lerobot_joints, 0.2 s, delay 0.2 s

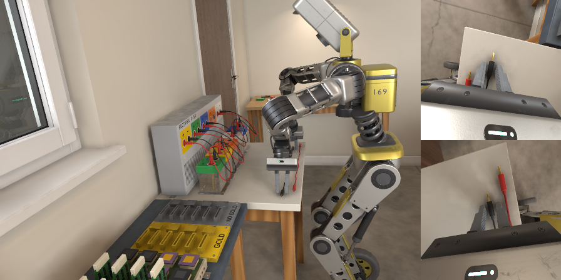R joints 83 38 -126 126 64 -88 7, 274 -229 15, -1 -43 -90, -100 1 1, 22. L joints 83 48 -126 128 58 -87 -1, 280 270 15, 1 42 -91, 100 -1 0, 22. Torso joints 371. Base. Camera 144 1418 579, 31 -91 -29, -95 -29 -11
{"right_j1.pos": 83.4, "right_j2.pos": 37.8, "right_j3.pos": -125.5, "right_j4.pos": 126.1, "right_j5.pos": 63.6, "right_j6.pos": -87.7, "right_j7.pos": 6.9, "right_grip.pos": 20, "left_j1.pos": 83.3, "left_j2.pos": 47.8, "left_j3.pos": -126.0, "left_j4.pos": 127.7, "left_j5.pos": 57.9, "left_j6.pos": -87.0, "left_j7.pos": -1.2, "left_grip.pos": 20, "t1.pos": 370.8, "forward.pos": 0.0, "left.pos": 0.0, "turn_left.pos": 0.0}

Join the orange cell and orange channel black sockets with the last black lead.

{"right_j1.pos": 83.1, "right_j2.pos": 37.9, "right_j3.pos": -125.2, "right_j4.pos": 126.4, "right_j5.pos": 63.0, "right_j6.pos": -87.9, "right_j7.pos": 7.3, "right_grip.pos": 0, "left_j1.pos": 83.1, "left_j2.pos": 47.6, "left_j3.pos": -126.0, "left_j4.pos": 127.7, "left_j5.pos": 57.8, "left_j6.pos": -87.0, "left_j7.pos": -1.0, "left_grip.pos": 0, "t1.pos": 369.9, "forward.pos": -0.1, "left.pos": 0.0, "turn_left.pos": 0.0}
